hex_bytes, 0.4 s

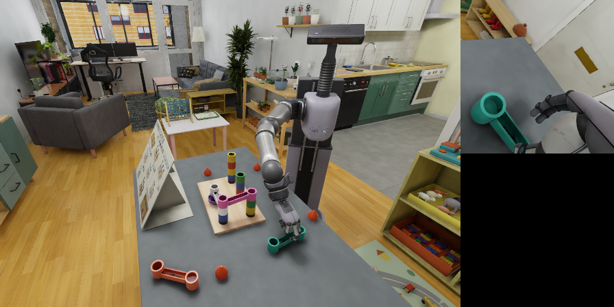R 185 569 495, 0 100 -1, 44 -1 -90, 40, tips 13 13 105, 20 65 105, 5 66 105, -8 34 56. Base. Camera 636, 0 49 87, 100 0 0

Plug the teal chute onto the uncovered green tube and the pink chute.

8117F495D80A8057EFB528008578008007B18008007A9800800800800800800800
